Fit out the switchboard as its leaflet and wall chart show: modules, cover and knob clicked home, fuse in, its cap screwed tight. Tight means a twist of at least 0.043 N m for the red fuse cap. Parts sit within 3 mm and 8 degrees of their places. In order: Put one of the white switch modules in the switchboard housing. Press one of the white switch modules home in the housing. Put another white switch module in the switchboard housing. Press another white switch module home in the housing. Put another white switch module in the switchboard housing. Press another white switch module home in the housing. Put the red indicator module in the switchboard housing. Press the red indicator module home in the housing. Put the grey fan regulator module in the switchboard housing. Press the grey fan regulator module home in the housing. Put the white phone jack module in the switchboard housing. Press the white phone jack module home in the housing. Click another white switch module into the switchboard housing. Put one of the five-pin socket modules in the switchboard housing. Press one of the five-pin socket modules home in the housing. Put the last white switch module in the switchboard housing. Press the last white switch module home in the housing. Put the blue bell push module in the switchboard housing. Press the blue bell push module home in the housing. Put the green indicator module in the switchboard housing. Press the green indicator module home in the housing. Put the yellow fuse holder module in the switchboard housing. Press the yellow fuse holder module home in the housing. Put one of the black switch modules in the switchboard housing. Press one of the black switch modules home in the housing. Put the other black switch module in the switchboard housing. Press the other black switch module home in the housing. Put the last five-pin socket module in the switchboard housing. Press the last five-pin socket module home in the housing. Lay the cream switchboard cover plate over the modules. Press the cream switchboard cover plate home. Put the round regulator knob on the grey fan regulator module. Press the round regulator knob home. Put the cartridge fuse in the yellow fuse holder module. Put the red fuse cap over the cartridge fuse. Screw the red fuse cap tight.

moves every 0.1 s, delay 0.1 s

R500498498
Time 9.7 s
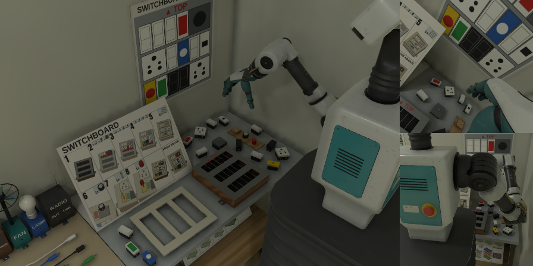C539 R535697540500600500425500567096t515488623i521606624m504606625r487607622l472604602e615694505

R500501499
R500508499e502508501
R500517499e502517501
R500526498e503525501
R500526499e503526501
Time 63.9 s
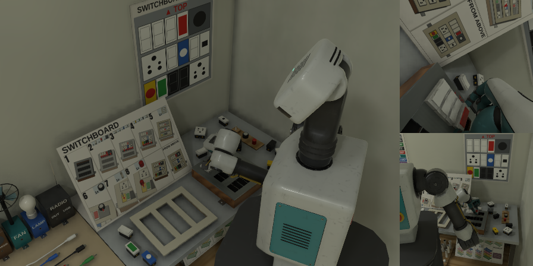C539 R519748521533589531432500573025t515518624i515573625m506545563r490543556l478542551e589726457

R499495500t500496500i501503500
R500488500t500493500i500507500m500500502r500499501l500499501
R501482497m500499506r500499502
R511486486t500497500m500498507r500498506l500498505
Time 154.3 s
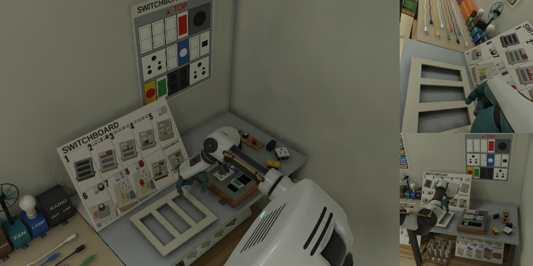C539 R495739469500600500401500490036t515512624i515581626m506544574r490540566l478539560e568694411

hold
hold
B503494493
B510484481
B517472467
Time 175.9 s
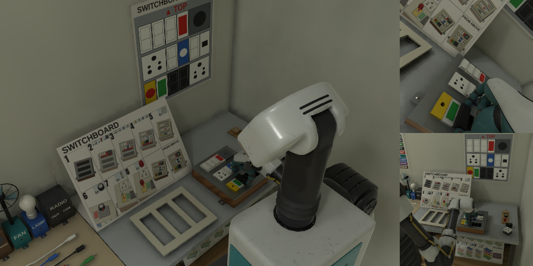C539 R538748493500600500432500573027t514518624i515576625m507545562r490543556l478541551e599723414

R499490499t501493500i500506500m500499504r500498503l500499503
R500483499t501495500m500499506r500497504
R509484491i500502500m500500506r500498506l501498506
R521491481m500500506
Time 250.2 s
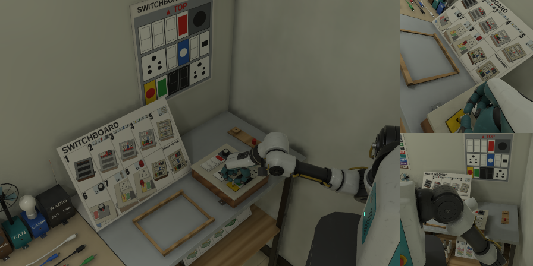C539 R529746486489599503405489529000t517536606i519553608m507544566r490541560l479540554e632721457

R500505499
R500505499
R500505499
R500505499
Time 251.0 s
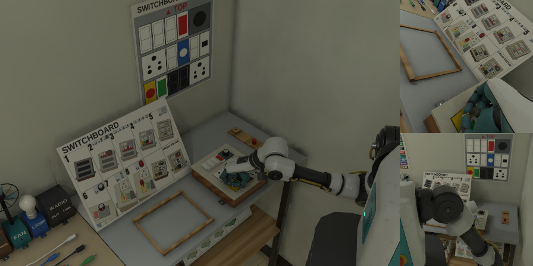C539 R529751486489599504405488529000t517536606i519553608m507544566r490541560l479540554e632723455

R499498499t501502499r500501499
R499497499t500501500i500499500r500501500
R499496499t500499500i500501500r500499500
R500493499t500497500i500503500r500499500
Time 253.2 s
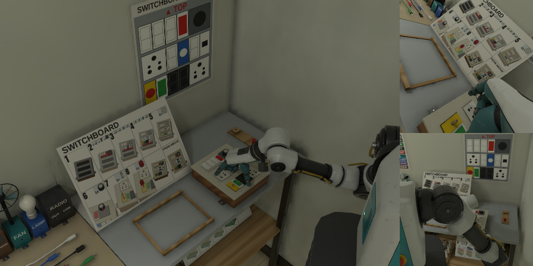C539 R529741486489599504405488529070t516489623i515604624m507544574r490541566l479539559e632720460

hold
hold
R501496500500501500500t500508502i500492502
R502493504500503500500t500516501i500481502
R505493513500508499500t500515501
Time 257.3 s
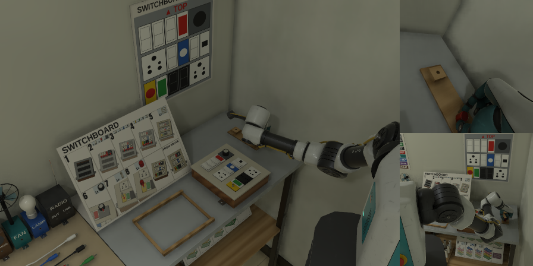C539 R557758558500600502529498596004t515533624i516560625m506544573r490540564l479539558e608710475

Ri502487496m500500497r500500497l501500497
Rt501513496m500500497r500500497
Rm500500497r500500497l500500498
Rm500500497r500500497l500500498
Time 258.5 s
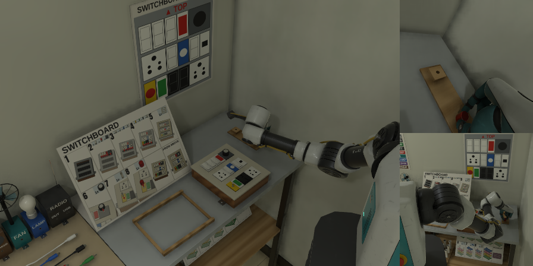C539 R557757557500600502529498596004t515533624i516559625m506544563r490542557l478541551e608710475

R500475499
R499461498499499500500
R498454496498497499500
R495462490496491498500
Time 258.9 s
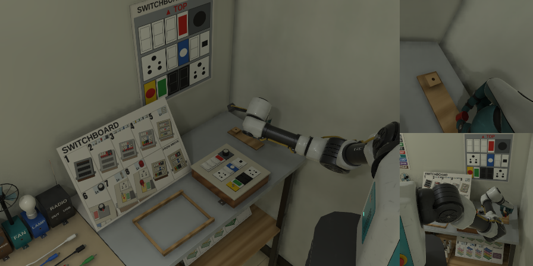C539 R556745557501600501528499596004t515533624i516559625m506545562r490542556l478542551e611706479

R491476485493484497500
R488488479489478496500
R484495474487472496500
R482498469487467496500
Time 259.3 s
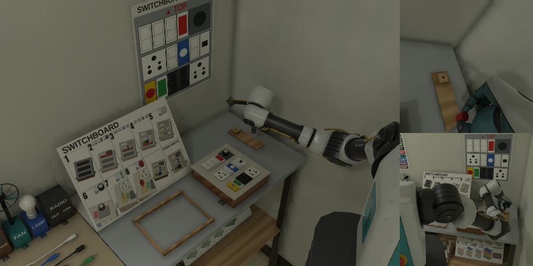C539 R552739549507599489500511599004t515533624i516559625m506545562r490542556l478542551e613704482

R481499464487462497500
R480498460487458498500
R481498457488454499500
R481498454489451501500
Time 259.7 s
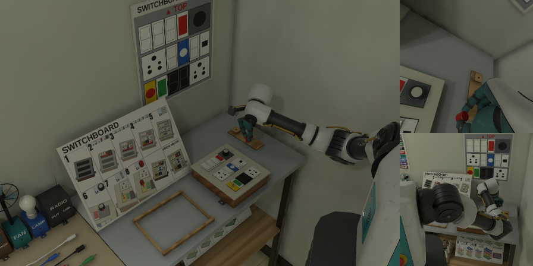C539 R544739534520596480448528581004t515533624i516559625m506545562r490542556l478542551e615703482

R482499452491450503500
R483498451493449505500
R484499451494449507500
R486498451495450509500
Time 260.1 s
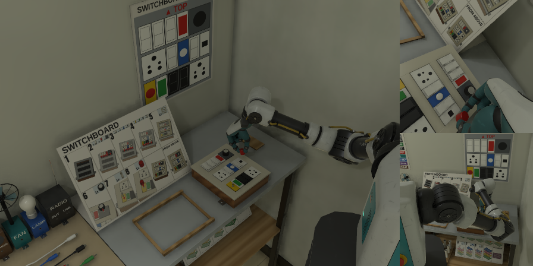C539 R538739518527595486411531533004t515533624i516559625m506545562r490542556l478542551e617703483

R487499452496453511500
R489498454497456513500
R491499457497460514500
R493498462497465514500
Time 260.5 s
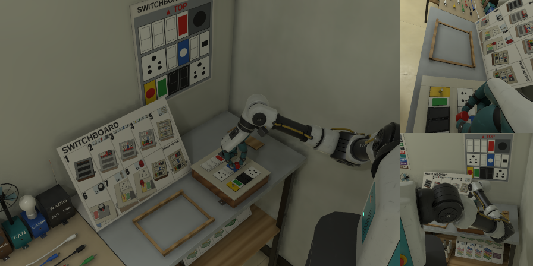C539 R533739500518598497406517471004t515533624i516559625m506545562r490542556l478542551e618704481

R494498466498470513500
R496497472499476511500
R497497477499481509500
R499500486499489505500
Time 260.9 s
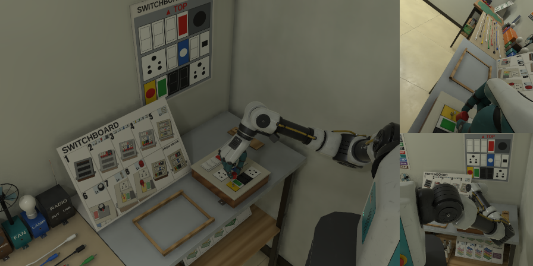C539 R530738488502600500423502437004t515533624i516559625m506545562r490542556l478542551e620705480

R499503494
R500503498
hold
hold
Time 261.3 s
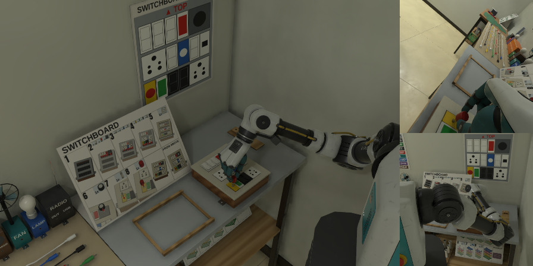C539 R530739485499600499427499432004t515533624i516559625m506545562r490542556l478542551e620706480

hold
R500500499
R501502500499500501500
R501504500
R501505499
R500505498
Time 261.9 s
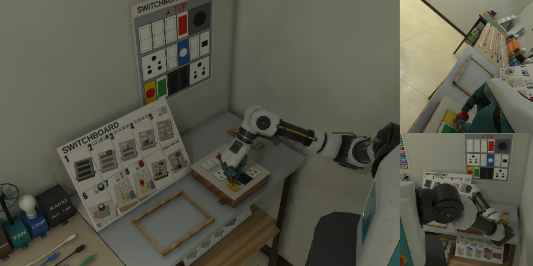C539 R530741486498600498427498432004t515533624i516559625m506545562r490542556l478542551e620706480

R500505498
R500505499
R501505499
R501505499
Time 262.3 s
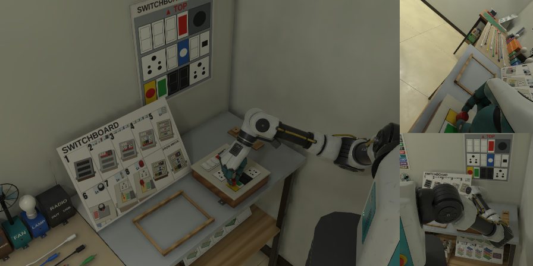C539 R530743485498600498427497432004t515533624i516559625m506545562r490542556l478542551e620707478

R500503499
R500501499
hold
hold
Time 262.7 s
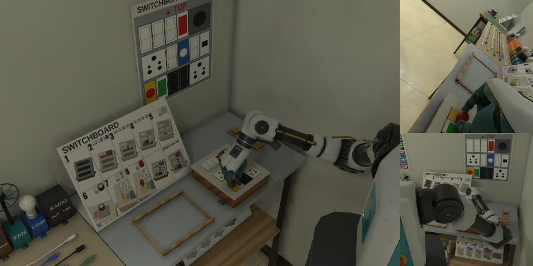C539 R530745485498600498427497432004t515533624i516560625m506545562r490542556l478542551e620708477

hold
R500498499
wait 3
R501498499501520500500
R501499499501540500500
R501499498500550500500
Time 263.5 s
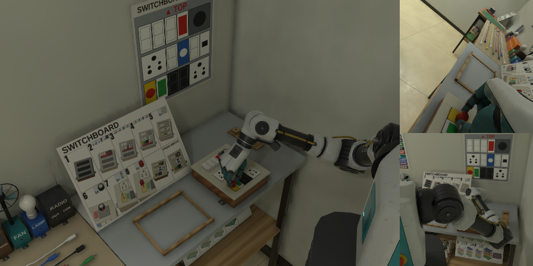C539 R530745485498600499417498445004t515533624i516560625m506545562r490542556l478542551e626708477

R500499498500552500500
R499499498500552500500
R499498498500551500500
R499498499501552500500
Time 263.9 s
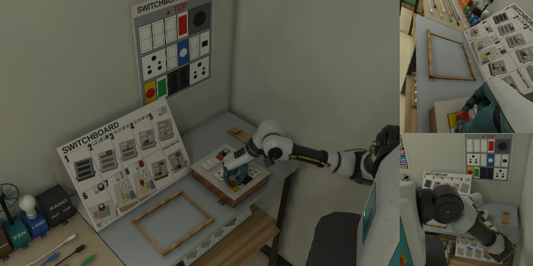C539 R530745485498600499400498503004t515533624i516560625m506545562r490542556l478542551e630715467

R499499499501553500500
R499498498501544500500
R500498498501525499500
hold
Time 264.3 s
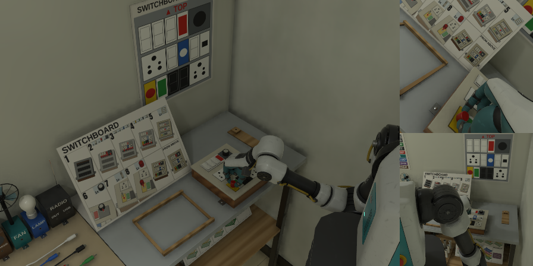C539 R530745485497600501424497565004t514533624i516560625m506545562r490542556l478542551e618729442

hold
hold
R500498498500500500500t501514495i502486495
Rt500502499i500498499m500500502r500500501l500500501
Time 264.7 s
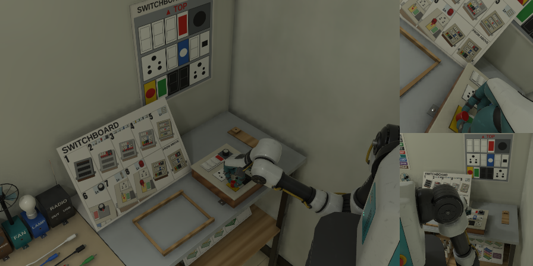C539 R530745485498600501429498570004t515533624i516560625m506545562r490542556l478542551e615730438

Rt500495500i501505500r500499502l500499502
R500498499t497496500i503504500m500500503r500499503
Rt492499500i507501500l501499502
Rt489503500i510497500m500500502r500500502
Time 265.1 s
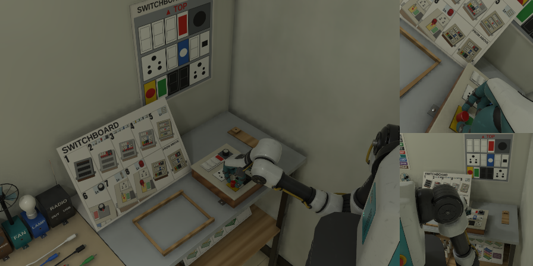C539 R530745485498600501429498571010t513530624i518564625m506545565r490541558l478541553e615730438

Rt490506500i510494500m500500502l501500501
Rt496507500i505493500r500500502l500500501
Rt504510499i498490498l500500501
Rt510513498i493486496m500500501l500500501
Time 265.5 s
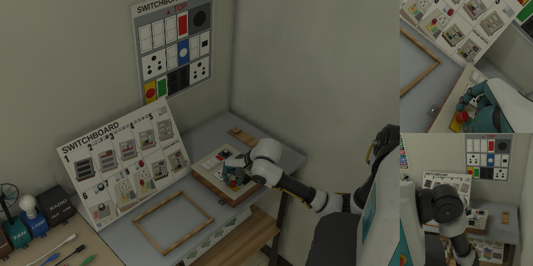C539 R530745485498600501429498571000t503536624i528557625m506545567r490541561l478540554e615730439

Rt511513497i493487495
R499499499t512509499i495491497
Rt513509498i497491496
Ri497490495m500500501r500500501
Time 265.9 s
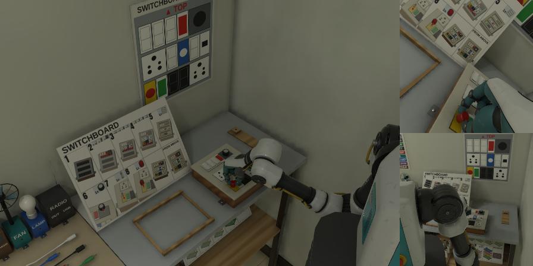C539 R530745485498600501429498570000t506536624i523556625m506545568r490541561l478541555e615730438

Rt512512496l500500501
Rt511513495i496488494
Rt510514494
Rt509515494i497486494
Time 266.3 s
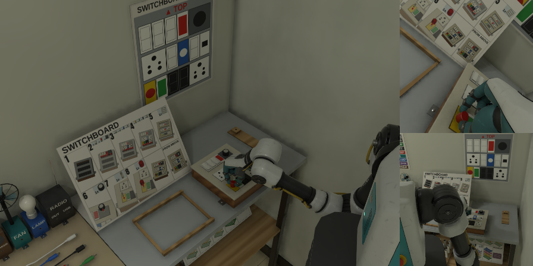C539 R530745485498600501429498570003t511534624i519559625m506545569r490541562l478541556e615730438

Rt508516494i499486495
Rt508517494
Rt502498500i500503500
Rt501495500i499505500
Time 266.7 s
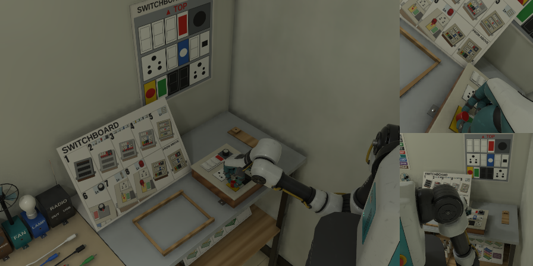C539 R530745485498600501429498570004t515533624i516560625m506545569r490541562l478541556e615730438

Rt499496500i500504500
Rt494498500i505502500
Rt489502500i510498500
Rt488506500i512495500
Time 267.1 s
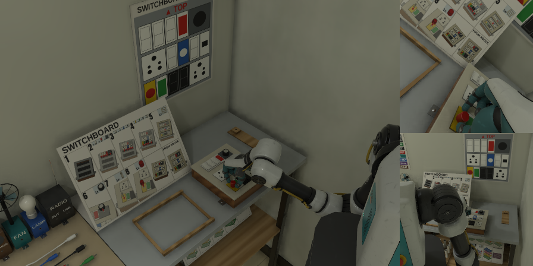C539 R530745485498600501429498570011t512529624i519564625m506545569r490541562l478541556e615730438

Rt492507499i508493499
Rt500509499i501491498
Rt508512498i495488496
Rt512514498i493486496
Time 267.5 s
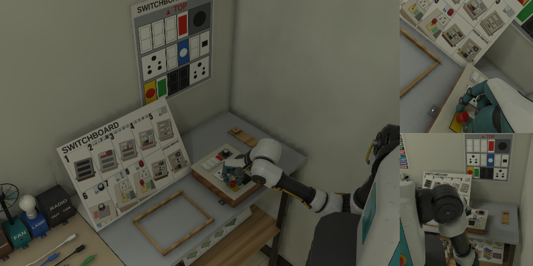C539 R530745485498600501429498571000t504537624i527554624m506545569r490541562l478541556e615730438

Rt513509499i495491497
Rt512509498
Rt512510497i496491496
Rt511512496i495490495
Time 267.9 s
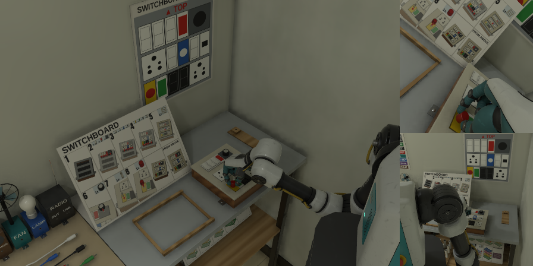C539 R530745485498600501429498570000t507535625i525555625m506545569r490541562l478541556e615730438

Rt511513495
Rt510515494i496488494
Rt509516494
Ri498486495
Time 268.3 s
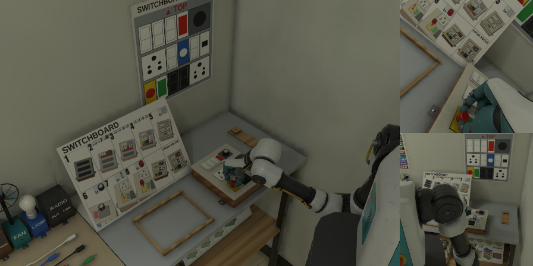C539 R530745485498600501429498570004t513533624i519558625m506545569r490541562l478541556e615730438

Rt506517494
Rt500499499i498502500
Rt499496499i500504499
Rt499496499i500505499
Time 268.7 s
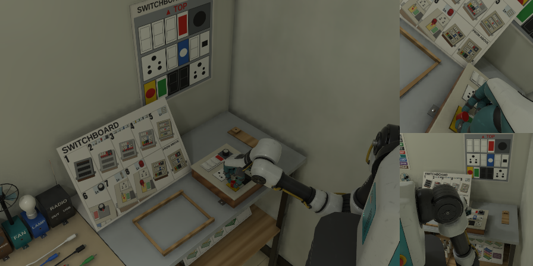C539 R530745485498600501429498570006t517532624i515561625m506545569r490541562l478541556e615730438

Rt496498500i503503500
Rt491501500i508500500
Rt487505500i511496500
Rt489506500i510494500
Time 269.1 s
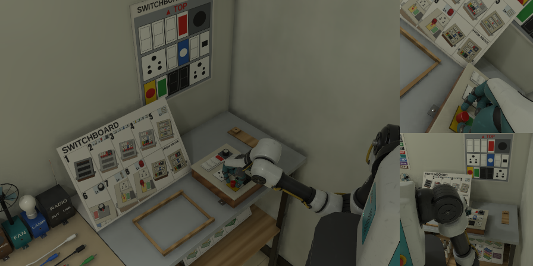C539 R530745485498600501429498571008t507531624i524563625m506545569r490541562l478541556e615730438

Rt496508500i503492500
Rt505511499i497489498
Rt511514498i493486496
Rt513509499i495490497
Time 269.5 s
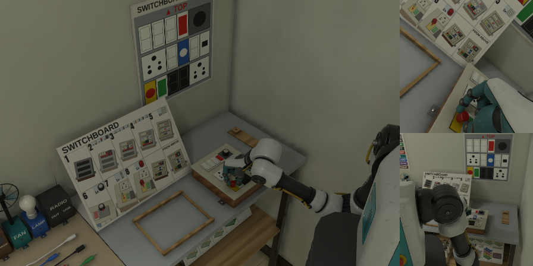C539 R530745485498600501429498571000t504537624i526554624m506545569r490541562l478541556e615730438

Ri496491496
Rt512510498i496491496
Rt512511496i496490495
Rt512512495
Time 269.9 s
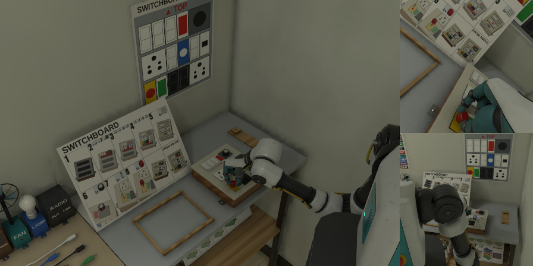C539 R530745485498600501429498570001t508535625i523557625m506545569r490541562l478541556e615730438

Rt511514494i496488494
hold
Rt510515494
Rt508516494
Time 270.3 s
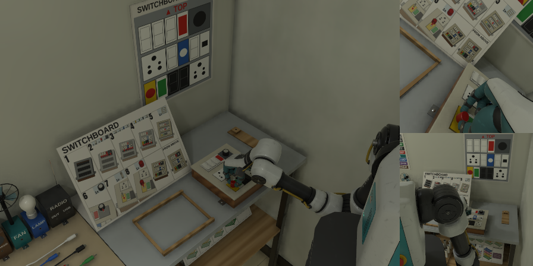C539 R530745485498600501429498570004t512533624i518559625m506545569r490541562l478541556e615730438

Rt503500500i498501500
Rt502497500i498503500
Rt502496500i498505500
Rt499497500i501503500
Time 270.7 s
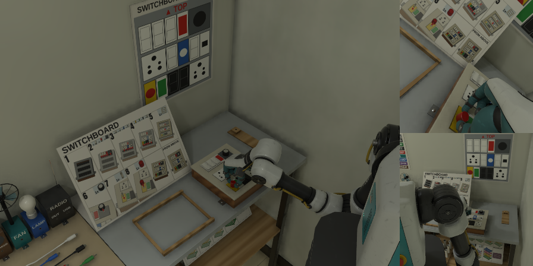C539 R530745485498600501429498570008t516530624i516562625m506545569r490541562l478541556e615730438

Rt493499500i506501500
Rt488503500i510497500
Rt488506500i511494500
Rt493507499i506493499
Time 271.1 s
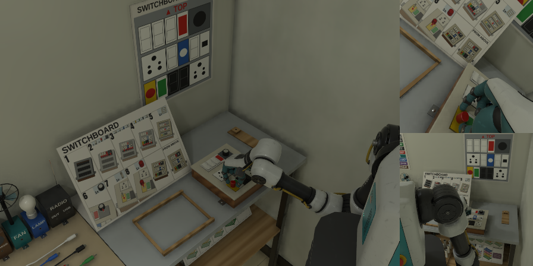C539 R530745485498600501429498570006t504532624i526561625m506545569r490541562l478541556e615730438

Rt502510499i499491498
Rt509513498i494487496
Rt512514497i494487495
Rt513509499i496491497
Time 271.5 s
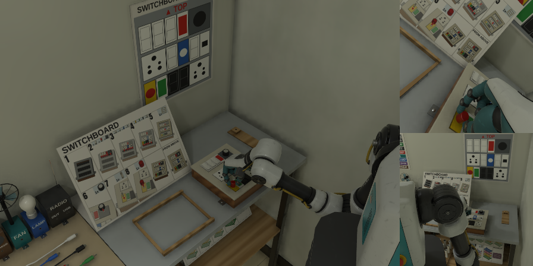C539 R530745485498600501429498571000t504538624i525554624m506545569r490541562l478541556e615730438

Rt513509498i496491496
Rt513510497
Rt512511496i495489495
Rt512513495
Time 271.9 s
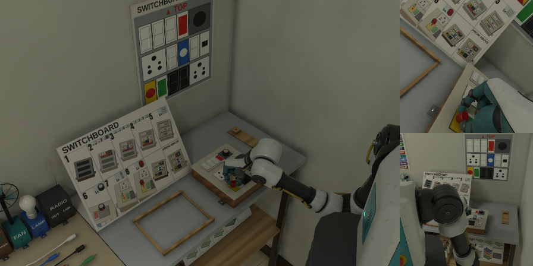C539 R530745485498600501429498570001t508535624i523557625m506545569r490541562l478541556e615730438

hold
Rt511515494i498487494
Rt510516494
Ri499485494
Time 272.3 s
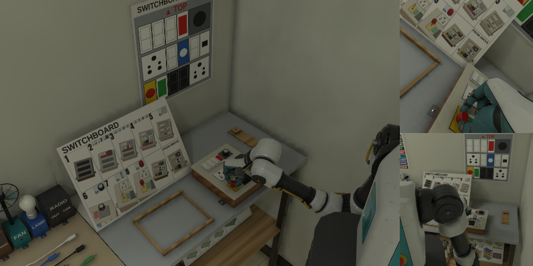C539 R530745485498600501429498570004t512533624i518559625m506545569r490541562l478541556e615730438

Rt503499500i498502500
Rt501496499i499505500
Rt498496500
Rt494498500i504502500
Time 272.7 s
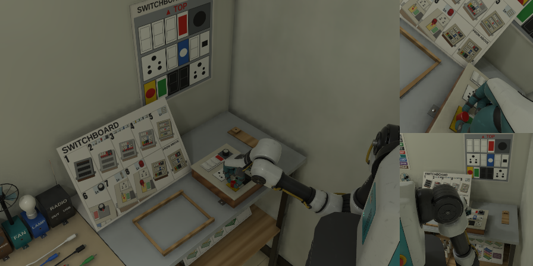C539 R530745485498600501429498570008t517530624i516563625m506545569r490541562l478541556e615730438

Rt489501500i509499500
R500499499t487505500i511495500
Rt491507500i509493500
Rt498509499i502492499
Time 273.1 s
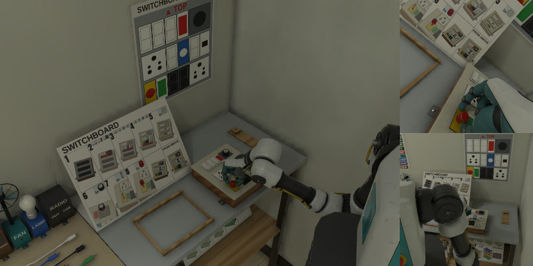C539 R530745485498600501429498570006t504532624i526561625m506545569r490541562l478541556e615730438

Rt507512498i496489497
Rt511514497i493486495
Rt513509499i495491497
hold
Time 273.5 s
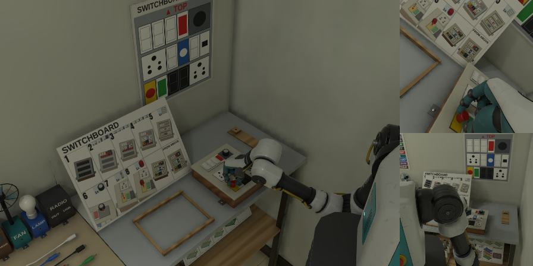C539 R530745485498600501429498570000t504538624i525554625m506545569r490541562l478541556e615730438

Rt512510498
Rt512511496i496490495
Rt512512495i496489494
Rt511513495i496488494
